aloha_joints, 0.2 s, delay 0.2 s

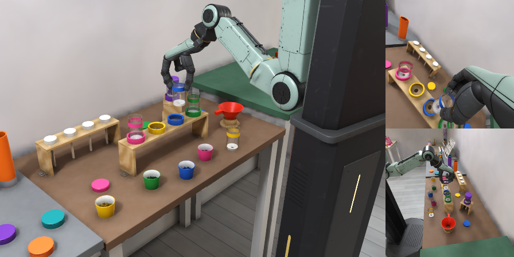R joints -4 -10 127 14 -84 -23, 463 93 245, -1 -1 -100, 87 48 -1, 39, tips 19 25 149, 31 83 150, 8 83 150, -13 51 68. Torso joints 825. Camera -603 738 733, 74 -49 -47, -54 -84 2
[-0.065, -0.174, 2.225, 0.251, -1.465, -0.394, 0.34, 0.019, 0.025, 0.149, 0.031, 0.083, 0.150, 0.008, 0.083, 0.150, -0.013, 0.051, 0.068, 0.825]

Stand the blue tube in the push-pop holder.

[-0.092, -0.196, 2.123, 0.258, -1.334, -0.412, 0.21, 0.020, 0.033, 0.147, 0.030, 0.079, 0.149, 0.008, 0.078, 0.149, -0.013, 0.051, 0.068, 0.825]
